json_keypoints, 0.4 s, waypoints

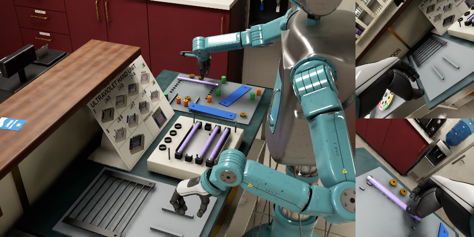R 440 -601 62, 0 0 -100, -21 -98 0, 22, tips 15 29 124, 24 65 126, 7 65 125. L 349 441 203, 0 0 -100, -98 18 0, 30, tips 15 -24 124, 23 -69 125, 7 -70 125. Base. Camera 227 1266 1070, 15 -81 -56, -99 -17 -2
{"right": {"points": [439.7, -600.7, 181.7, 444.1, -580.4, 61.7, 435.2, -621.0, 61.7], "thumb": [15.1, 28.8, 124.0], "index": [23.5, 65.5, 125.7], "middle": [6.6, 65.4, 125.2]}, "left": {"points": [349.1, 440.8, 323.1, 324.4, 445.0, 203.1, 373.7, 436.1, 203.1], "thumb": [14.8, -24.1, 124.3], "index": [23.5, -68.9, 125.3], "middle": [6.8, -69.6, 125.1]}, "base": [0.0, 0.0, 0.000]}

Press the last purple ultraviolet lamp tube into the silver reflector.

{"right": {"points": [440.6, -599.6, 143.7, 445.1, -579.1, 23.7, 436.0, -620.1, 23.7], "thumb": [15.2, 28.5, 124.1], "index": [23.6, 65.8, 125.5], "middle": [6.6, 65.4, 125.0]}, "left": {"points": [349.2, 440.7, 323.1, 324.7, 444.9, 203.1, 373.6, 436.0, 203.1], "thumb": [15.0, -24.8, 124.2], "index": [23.4, -69.1, 125.2]}}
